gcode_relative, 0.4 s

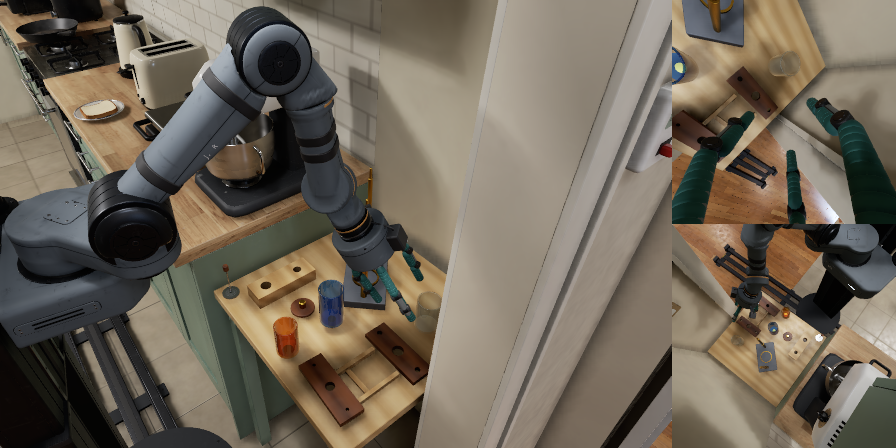R 579 -192 208, 42 -18 -89, 89 28 36, 92. Base. Camera 183 -699 890, 35 70 -62, 89 -46 -1

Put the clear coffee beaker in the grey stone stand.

G91 G1 X59.2 Y27.9 Z-33.9 A8.6 B-10.6 C-9.5 S92.0
